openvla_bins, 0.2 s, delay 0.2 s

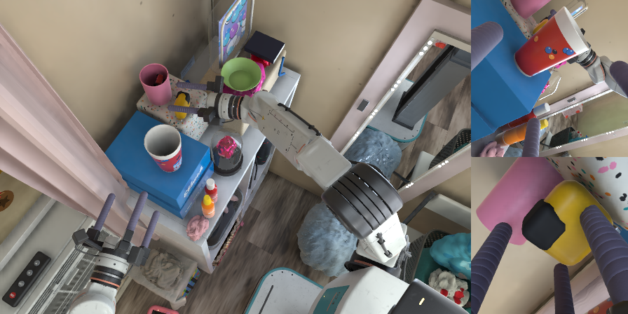R -161 -158 973, -96 -15 26, 17 43 88, 73. L -232 110 814, 23 -84 48, 45 -35 -82, 116. Camera 1094, 4 -39 -92

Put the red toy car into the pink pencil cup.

128 128 128 128 127 128 200 128 128 128 128 128 128 255
